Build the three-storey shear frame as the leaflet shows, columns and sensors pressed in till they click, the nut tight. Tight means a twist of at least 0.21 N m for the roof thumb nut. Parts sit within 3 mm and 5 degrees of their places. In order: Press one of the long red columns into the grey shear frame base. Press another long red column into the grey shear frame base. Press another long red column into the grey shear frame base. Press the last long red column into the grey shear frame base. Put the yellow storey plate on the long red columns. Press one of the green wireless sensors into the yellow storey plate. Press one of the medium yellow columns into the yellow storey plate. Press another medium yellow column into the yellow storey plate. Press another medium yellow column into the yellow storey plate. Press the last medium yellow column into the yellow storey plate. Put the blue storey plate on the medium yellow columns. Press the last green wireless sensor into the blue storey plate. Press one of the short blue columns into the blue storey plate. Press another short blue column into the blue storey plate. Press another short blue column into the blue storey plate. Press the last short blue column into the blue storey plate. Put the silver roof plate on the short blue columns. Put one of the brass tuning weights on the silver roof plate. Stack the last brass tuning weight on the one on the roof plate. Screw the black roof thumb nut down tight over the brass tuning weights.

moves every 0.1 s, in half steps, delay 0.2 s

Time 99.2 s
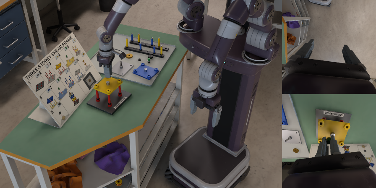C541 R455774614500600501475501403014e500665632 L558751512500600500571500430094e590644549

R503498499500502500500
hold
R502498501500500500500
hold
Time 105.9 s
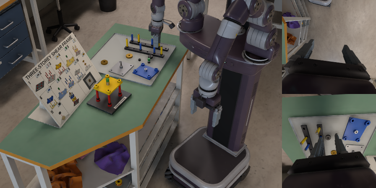C541 R520785699499600498473498404038e529659687 L558751512500600500571500430094e590644549

R518502521
hold
R504500501503500499500
hold
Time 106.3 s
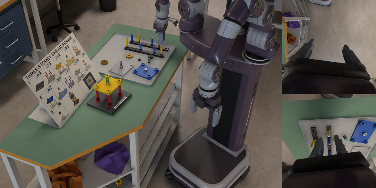C541 R525785706499600499473499404038e534660693 L558751512500600500571500430094e590644549

hold
hold
hold
hold
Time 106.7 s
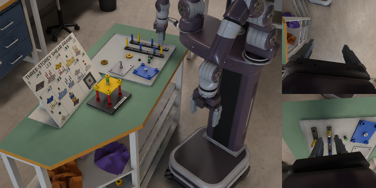C541 R526786706500600500473500404038e533660693 L558751512500600500571500430094e590644549

R500500500
hold
R500500500
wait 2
R500522500
R501544498e490542516 Le498500499
